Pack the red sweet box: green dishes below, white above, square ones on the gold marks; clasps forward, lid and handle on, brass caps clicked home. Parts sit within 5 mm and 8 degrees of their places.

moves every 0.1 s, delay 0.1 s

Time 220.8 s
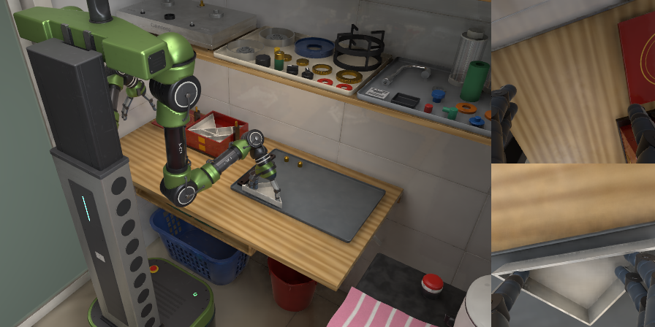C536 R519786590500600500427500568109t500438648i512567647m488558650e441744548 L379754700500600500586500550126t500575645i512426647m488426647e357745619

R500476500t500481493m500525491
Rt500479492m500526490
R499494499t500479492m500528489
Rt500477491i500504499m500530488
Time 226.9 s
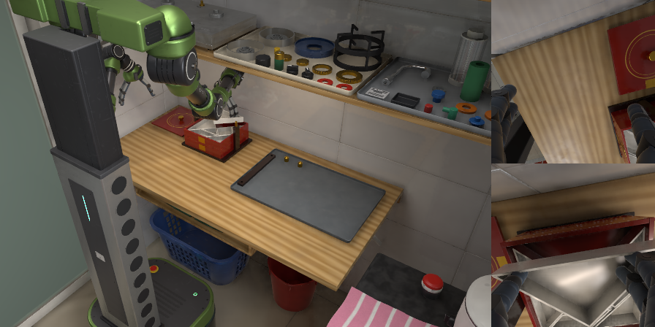C536 R476761709499600500575500434111t500436647i512568647m488559649e465700614 L379735700500600500586500550126t500575645i512426647m488426647e357726619

hold
hold
hold
hold
hold
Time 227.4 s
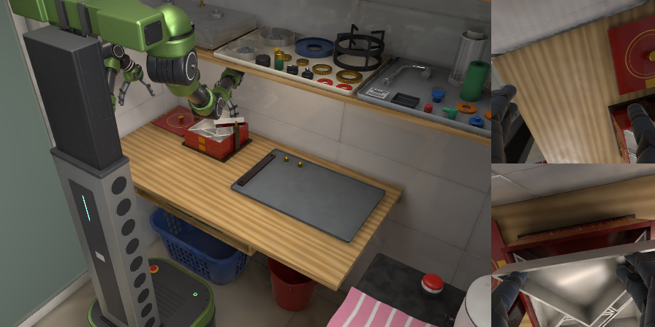C536 R476761710500600501575500434111t500436647i512568647m488559649e465700615 L379735700500600500586500550126t500575645i512426647m488426647e357726619

hold
R501498499
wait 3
R502502501
R504506503501500499500
R504509503i500507498
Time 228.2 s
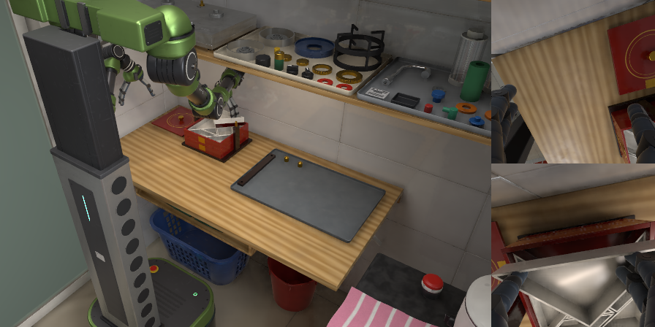C536 R477761710500600501575500434111t500436647i512568647m488559649e465700615 L379735700500600500586500550126t500575645i512426647m488426647e357726619

R503511502
R503509502
R503507502
R503506501
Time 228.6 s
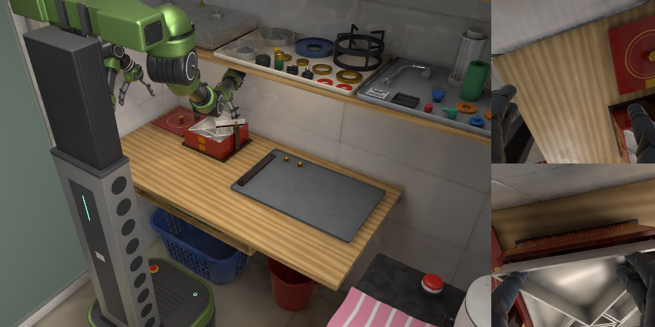C536 R478765711501600501575500434111t500436647i512568647m488559649e466698616 L379735700500600500586500550126t500575645i512426647m488426647e357726619

R502506500
R501510499
R500514499
R500516499
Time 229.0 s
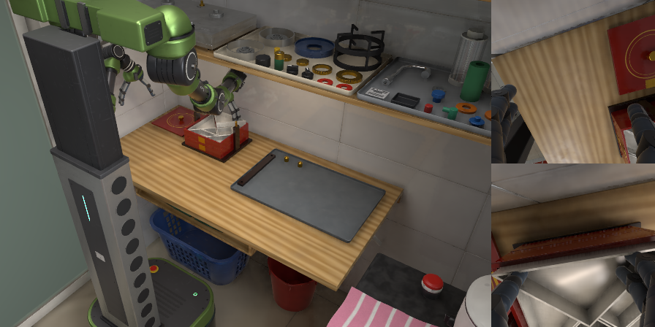C536 R479767712501600501575500434111t500436647i512568647m488559649e466697618 L379735700500600500586500550126t500575645i512426647m488426647e357726619

R500515498
R500510498i500506497
hold
hold
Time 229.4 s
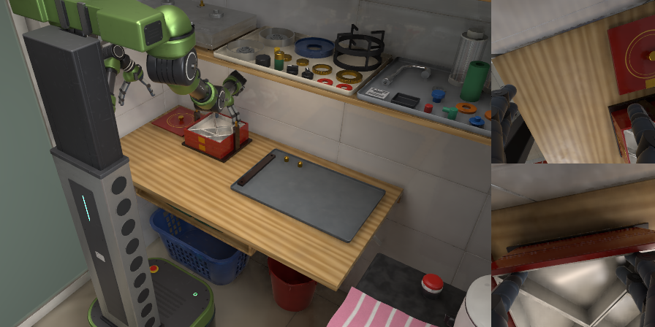C536 R479773712501600501575500434111t500436647i512568647m488559649e467695619 L379735700500600500586500550126t500575645i512426647m488426647e357726619

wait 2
Rt500495496i500492500m500510495
Rt500505498i500487500m500497497
R499499499t500507499m500495498
Rt500504500i500492501
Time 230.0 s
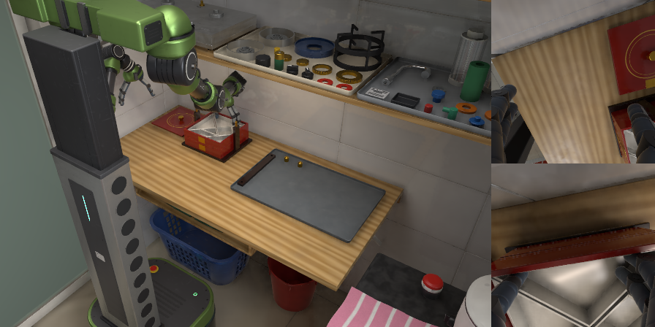C536 R478773712501600501575500434108t500437646i512566646m488557647e467695619 L379735700500600500586500550126t500575645i512426647m488426647e357726619

Rt500506500i500493501m500498500
Rt500505500m500498500
Rt500502500i500498500m500499500
Rt500511501i500490501m500491501
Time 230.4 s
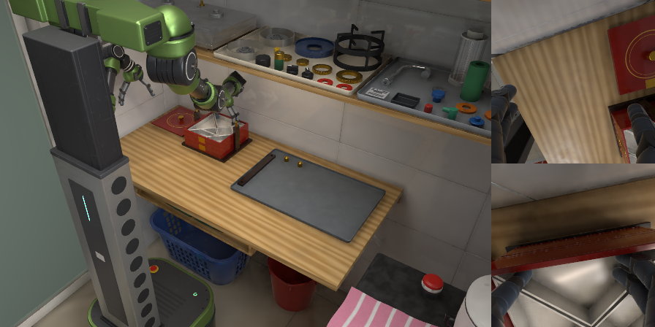C536 R478773712501600501575500434096t500443645i512557646m488554646e467695619 L379735700500600500586500550126t500575645i512426647m488426647e357726619

Rt500521500i500482500m500484500
Rt500522500i500481501m500483500
Rt500512499i500488500m500492500
R499499499t500492500i500501500m500505500
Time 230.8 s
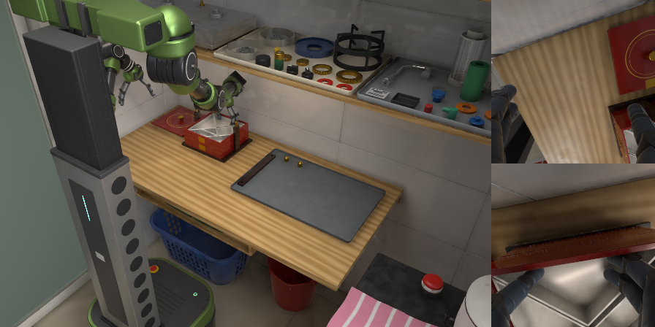C536 R478773712501600501575500433066t500460646i512545647m488541647e467695619 L379735700500600500586500550126t500575645i512426647m488426647e357726619

Rt500482500i500511499m500515500
R498499499i500513499
Ri500513499
Ri500509499
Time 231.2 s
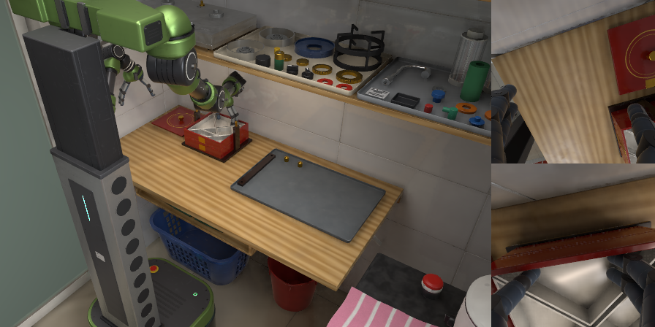C536 R478773712501600501575500433079t500452646i512548647m488547647e467695619 L379735700500600500586500550126t500575645i512426647m488426647e357726619

hold
R500494498i500499500
R500480498i500496501
R500470498i500495501
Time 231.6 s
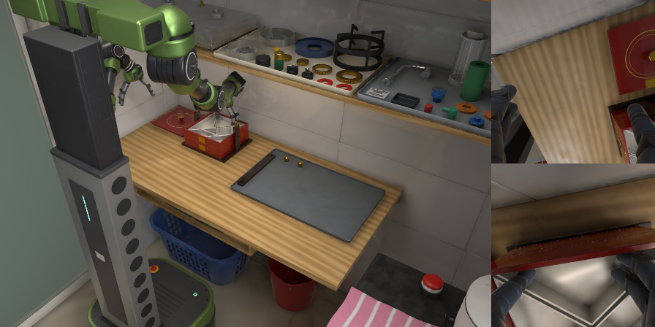C536 R478773712501600501575500434092t500446646i512558646m488553647e466695619 L379735700500600500586500550126t500575645i512426647m488426647e357726619

R500474498
hold
hold
hold
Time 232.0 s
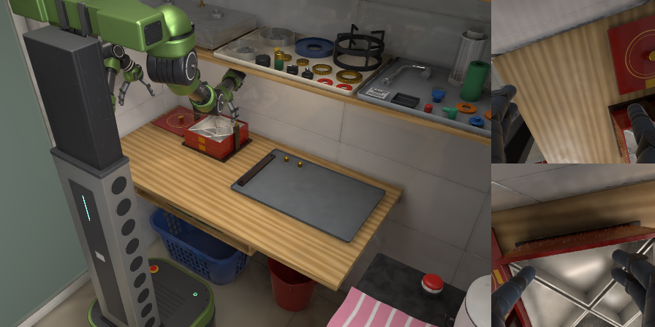C536 R478765712501600502575500434090t500446646i512554647m488553647e466697617 L379735700500600500586500550126t500575645i512426647m488426647e357726619

hold
hold
R498490491t500505500i500495500m500495500 L504502501t500494500i500506500m500506500
R496481482500501500500t500512500i500489500m500488500 L508504504500499500500t500488500i500512500m500512500
R491474464500502500500i500489500 L512508507500498500500t500488500i500512500m500512500
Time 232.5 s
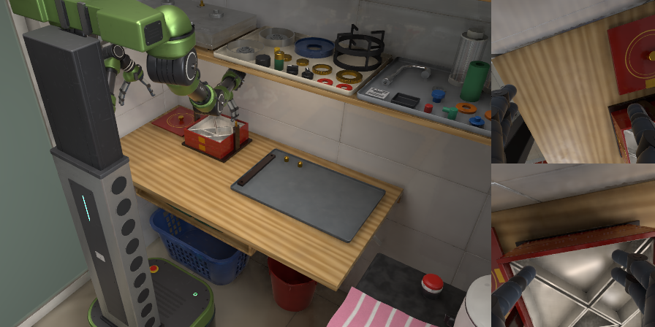C536 R478765712501600501575500434089t500447646i512553647m488552647e466698617 L379735700500600500586500550126t500574646i512427647m488427647e357726619

R488472447500503500500t500512500i500488500m500488500 L514510510500497500500t500489500i500511500m500511500
R484472432500504500500t500512500i500488500m500488500 L517513512500496500500t500489500i500511500m500511500
R482473424499505501500t500512500i500488500m500488500 L519515515500496500500t500489500i500511500m500511500
R481475420499506501500t500511500i500488500m500488500 L521517518500495501500t500489500i500511500m500511500
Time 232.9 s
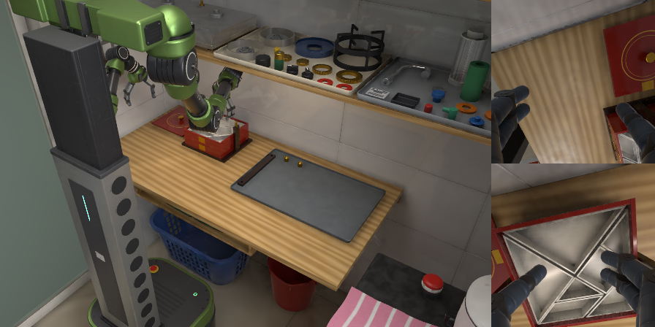C536 R474756699501600502573500432061t500461646i512539647m488538647e462710603 L384738703500600500585500553100t500559646i512442647m488442647e358726620

R480478418498507501500t500504499i500497499m500497499 L523519521500494501500t500489500i500511500m500511500
R480483417498507501500t500513497i500490498m500490498 L524521524500493501500t500489500i500511500m500511500
R480487416498507501500t500502500i500498500m500498500 L524522525501493500500t500489500i500511500m500511500
R480493416499506500500t500510498i500492499m500492499 L523522526501493500500t500489500i500512500m500512500
